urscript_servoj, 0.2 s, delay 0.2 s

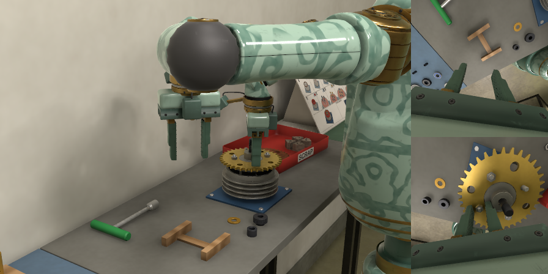R joints 83 7 -99 101 107 -99 94, 358 34 952, 0 0 -100, 52 -86 0, 23. L joints 104 71 -104 128 122 -103 43, 359 305 1052, 0 1 -100, -71 -70 0, 49. Torso joints 391. Base. Camera -196 1081 1402, 53 -79 -32, -83 -56 0
servoj([1.4535, 0.1260, -1.7215, 1.7579, 1.8696, -1.7258, 1.6489]) # right
rq_move(201) # right
servoj([1.8231, 1.2381, -1.8065, 2.2330, 2.1247, -1.7902, 0.7579]) # left
rq_move(141) # left
set_torso([0.391])
set_base([0.000, 0.000, 0.0000])

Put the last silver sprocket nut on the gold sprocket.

servoj([1.5455, 0.1373, -1.6871, 1.7955, 1.9810, -1.7635, 1.6482]) # right
servoj([1.8229, 1.2371, -1.8066, 2.2324, 2.1247, -1.7901, 0.7583]) # left
